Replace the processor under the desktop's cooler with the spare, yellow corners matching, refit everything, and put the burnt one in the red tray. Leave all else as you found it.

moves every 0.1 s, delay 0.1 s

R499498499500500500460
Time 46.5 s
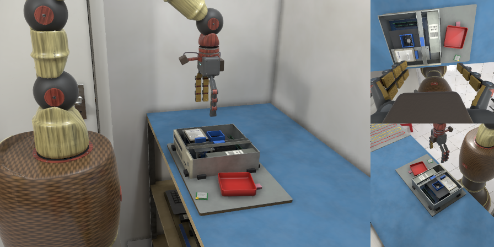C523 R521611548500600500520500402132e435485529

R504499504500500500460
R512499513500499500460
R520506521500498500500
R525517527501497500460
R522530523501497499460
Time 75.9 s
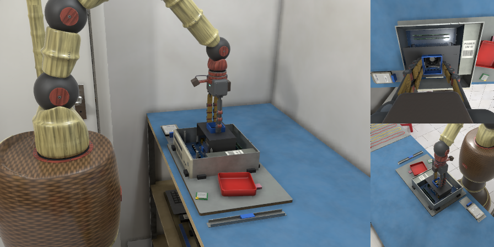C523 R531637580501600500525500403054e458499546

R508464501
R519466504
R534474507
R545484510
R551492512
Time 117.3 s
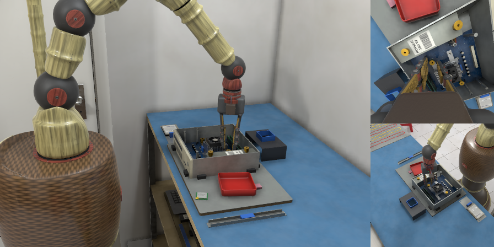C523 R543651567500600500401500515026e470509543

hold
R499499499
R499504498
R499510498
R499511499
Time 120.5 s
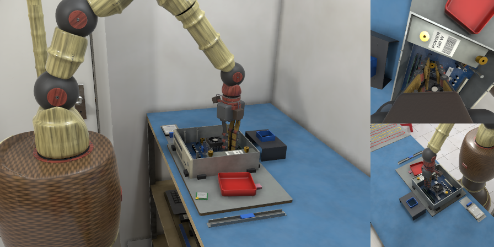C523 R543657567500600500421500438014e473511544

R499498499500504500500
R500499499500523500500
R499499497500540500500
R497499492501531500500
R494498490
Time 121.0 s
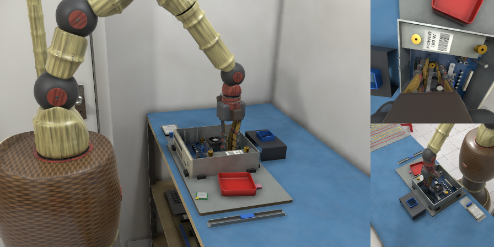C523 R543657567500600500406500465020e473512544

R492498500500502500500
R491499511
R497499513
R506499507
R510499492
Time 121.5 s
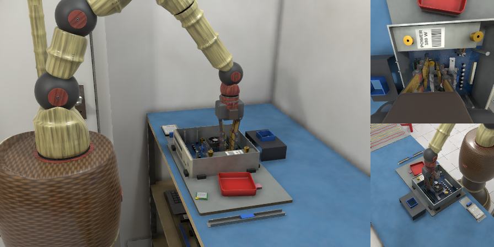C523 R542656569501600500403501476020e472511545

R509499478
R502498479
R493498490
R486499508
R488499521
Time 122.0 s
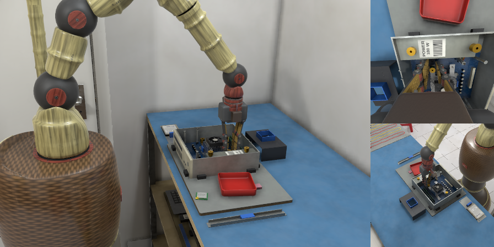C523 R543657563500600501403501476020e473511542

R496499519
R506499508
R510499491
R509499477
R502498478
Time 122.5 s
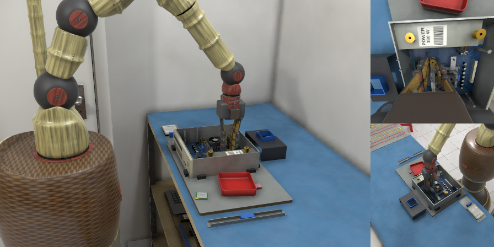C523 R543657569500600500403500476020e473512545

R493498490
R486499509
R488499522
R496499519
R506499507
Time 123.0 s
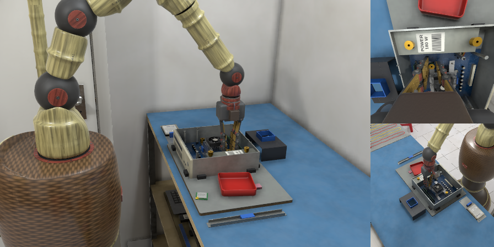C523 R542657567501600501403501476020e471511544

R510499490
R509498477
R502498478
R492498490
R486499508
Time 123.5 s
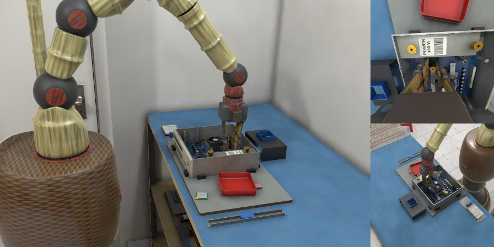C523 R544656564500600501403500476020e474512542

R488499521
R496499519
R506499508
R510499490
R509498477
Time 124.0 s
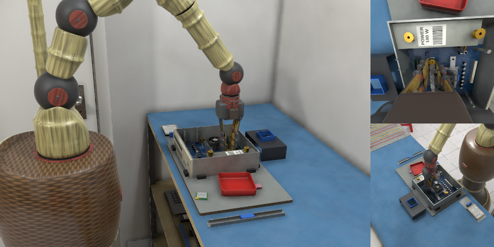C523 R542657570501600500403501476020e473512545

R502498479
R492498490
R486499508
R488498521
R496498519
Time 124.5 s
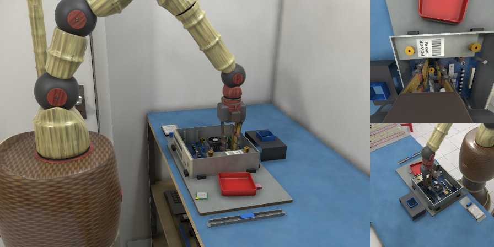C523 R543657565501600501403501476021e472511543

R506499508
R511499490
R510498477
R502498479
R492498490
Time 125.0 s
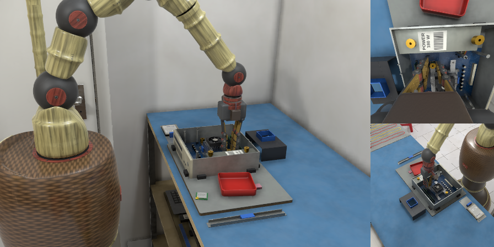C523 R544657566500600500403500476020e474512543

R486499508
R488498521
R496499519
R506499508
R510499490
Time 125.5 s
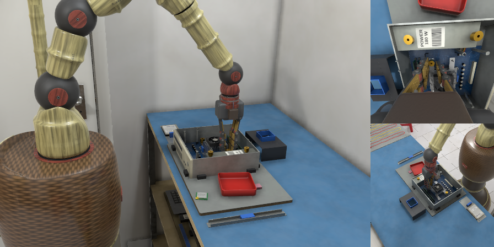C523 R542656569501600500403501476020e472511545

R509498477
R502498479
R492498490
R486499508
R488498521
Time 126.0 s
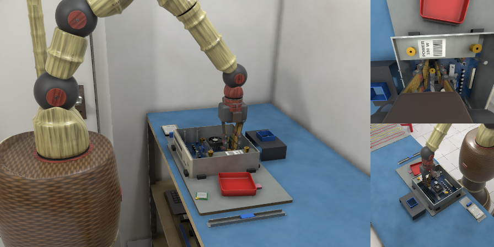C523 R543657563500600501403501476021e473511542

R496499519
R506499508
R511499490
R509498476
R502498479
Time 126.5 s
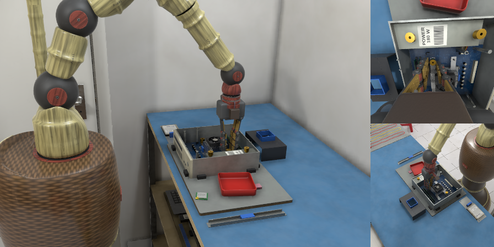C523 R543657568500600500403500476021e473512545

R493498490
R486499508
R488498521
R496498519
R506499508
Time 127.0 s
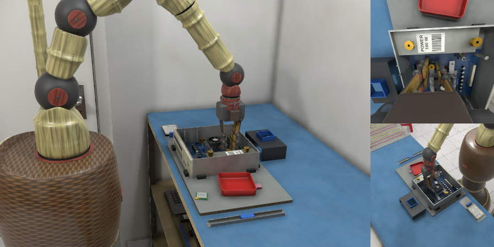C523 R542657567501600500403501476021e471511544

R510499490
R509498477
R502498478
R492498490
R486499509
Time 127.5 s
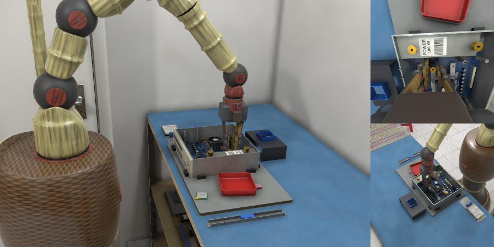C523 R544657563500600501403500476020e473512542

R488498521
R494499513
R501499498
R503499492500500501489
R502499494
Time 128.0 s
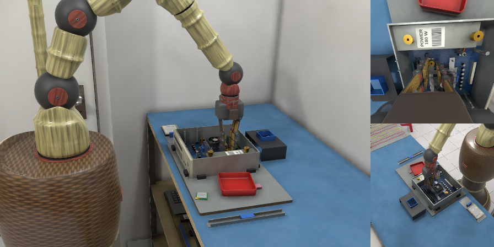C523 R542657568501600500403501475020e472511544

hold
hold
hold
hold
hold
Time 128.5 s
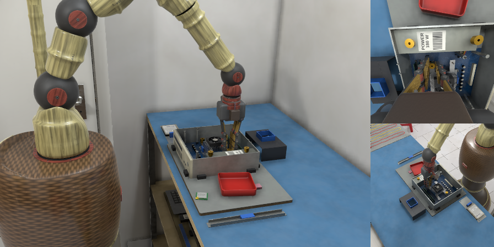C523 R542657567500600500403500475016e473512544

hold
R500497499500496499504
R500496499501488499500
R500495499501483500500
R500494499500481500500
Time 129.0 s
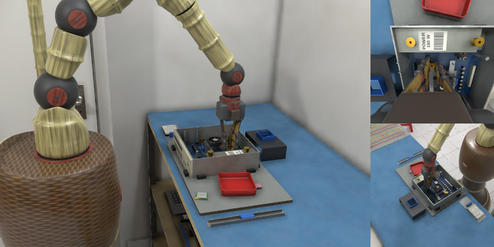C523 R542657567501600500405501468015e472511544

R499493499500485500500
R499494499500492499500
hold
hold
hold
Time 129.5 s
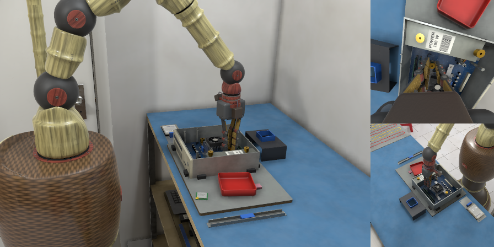C523 R543655567501600500414501449015e472511544

hold
hold
R499496499
R499493499
R499490499
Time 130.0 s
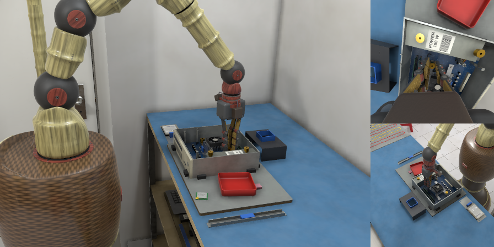C523 R543655567501600500414501449015e472511544

R499488499
R499485499
R499481498500501501500
R500473493500503501500
R502470486500507500500
